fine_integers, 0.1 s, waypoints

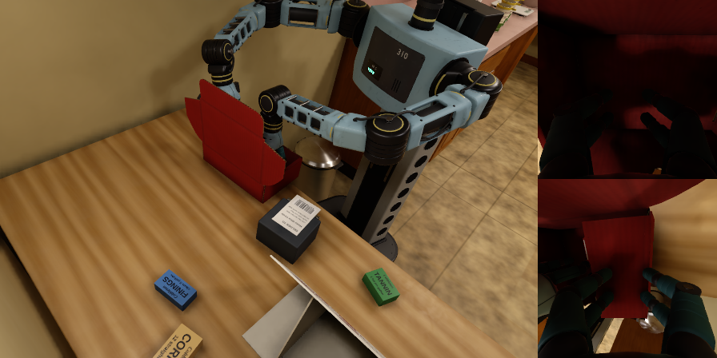R 521 -166 882, -8 29 -95, 29 -91 -30, 39, tips 18 -27 131, 19 28 131, -19 26 131, -19 -27 131. L 466 -34 819, 4 2 -100, 34 -94 -1, 37, tips 19 26 131, 19 -27 131, -19 -27 131, -19 27 131. Base. Camera 912 633 1541, -41 -58 -70, -87 48 11
52088,-16643,88184,-28005,-4292,524,3866,1831,-2724,13117,1857,2762,13126,-1857,2609,13111,-1857,-2744,13094,46620,-3360,81942,-30800,-5366,-664,3717,1895,2649,13108,1857,-2688,13083,-1857,-2721,13124,-1857,2688,13089,0,0,0

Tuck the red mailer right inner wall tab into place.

52042,-16354,87293,-27808,-4264,454,3910,1830,-2668,13087,1857,2736,13126,-1857,3556,13411,-1857,-2724,13128,46717,-3185,78942,-30837,-5368,-774,3715,1891,2598,13100,1857,-2711,13086,-1857,-2888,13028,-1857,2680,13094,-40,-16,-6
